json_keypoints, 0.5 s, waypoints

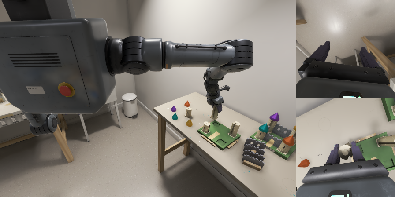R 352 -718 973, 18 -41 -89, -92 -39 0, 37. L 419 349 876, 0 0 -100, 0 100 0, 94. Base. Camera -437 -318 1515, 86 6 -51, 5 -100 -3
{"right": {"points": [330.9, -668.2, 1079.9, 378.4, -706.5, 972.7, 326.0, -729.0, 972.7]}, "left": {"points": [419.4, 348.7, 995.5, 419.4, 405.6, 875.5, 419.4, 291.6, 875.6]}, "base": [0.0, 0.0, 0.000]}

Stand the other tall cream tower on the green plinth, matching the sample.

{"right": {"points": [289.2, -668.1, 1068.3, 323.8, -716.0, 961.2, 277.5, -725.9, 961.1]}, "left": {"points": [419.3, 348.5, 995.5, 419.3, 405.5, 875.5, 419.4, 291.5, 875.5]}, "base": [-0.2, -0.2, 0.000]}
